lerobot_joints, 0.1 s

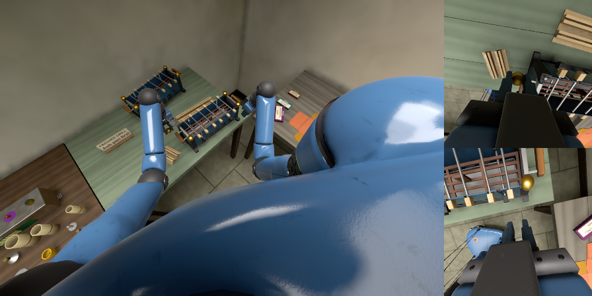R joints 26 12 113 14 -110 -37, 504 -363 164, 32 10 -94, 30 -95 0, 19. L joints -18 32 82 0 -114 36, 585 51 155, 1 1 -100, 30 -95 0, 25. Torso joints 705. Base. Camera 85 -26 810, 39 -18 -90, -42 -91 0
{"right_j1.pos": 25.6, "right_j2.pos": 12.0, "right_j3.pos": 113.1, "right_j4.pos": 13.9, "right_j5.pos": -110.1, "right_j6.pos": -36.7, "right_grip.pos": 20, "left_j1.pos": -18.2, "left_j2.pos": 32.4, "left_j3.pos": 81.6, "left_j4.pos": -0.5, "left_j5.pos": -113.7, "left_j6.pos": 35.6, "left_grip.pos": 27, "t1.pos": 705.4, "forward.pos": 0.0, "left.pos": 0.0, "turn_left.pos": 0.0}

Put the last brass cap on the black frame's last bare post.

{"right_j1.pos": 26.3, "right_j2.pos": 12.0, "right_j3.pos": 112.4, "right_j4.pos": 14.9, "right_j5.pos": -111.5, "right_j6.pos": -36.9, "right_grip.pos": 20, "left_j1.pos": -21.2, "left_j2.pos": 38.2, "left_j3.pos": 75.2, "left_j4.pos": -0.1, "left_j5.pos": -113.1, "left_j6.pos": 37.8, "left_grip.pos": 0, "t1.pos": 705.3, "forward.pos": 0.1, "left.pos": -0.2, "turn_left.pos": 0.0}
